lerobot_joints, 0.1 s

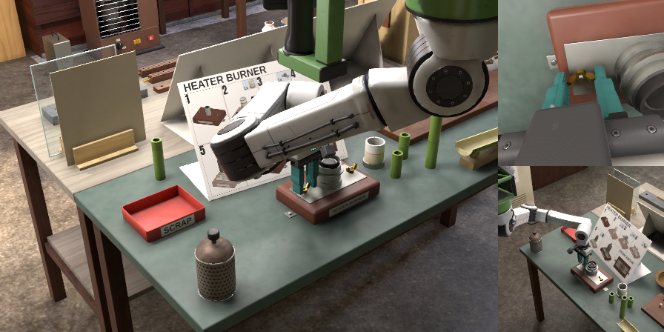R joints -44 62 98 96 -61 -86 -60, 750 -84 69, 0 0 -100, 9 -100 0, 35. Torso joints 497. Base. Camera -251 776 911, 70 -49 -51, -59 -81 -3
{"j1.pos": -44.5, "j2.pos": 61.8, "j3.pos": 98.4, "j4.pos": 95.9, "j5.pos": -61.1, "j6.pos": -85.6, "j7.pos": -59.7, "grip.pos": 37, "t1.pos": 497.1, "forward.pos": 0.0, "left.pos": 0.0, "turn_left.pos": 0.0}

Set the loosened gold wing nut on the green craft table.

{"j1.pos": -44.6, "j2.pos": 62.3, "j3.pos": 97.8, "j4.pos": 96.8, "j5.pos": -61.6, "j6.pos": -86.4, "j7.pos": -60.1, "grip.pos": 28, "t1.pos": 497.1, "forward.pos": 0.1, "left.pos": 0.0, "turn_left.pos": 0.0}
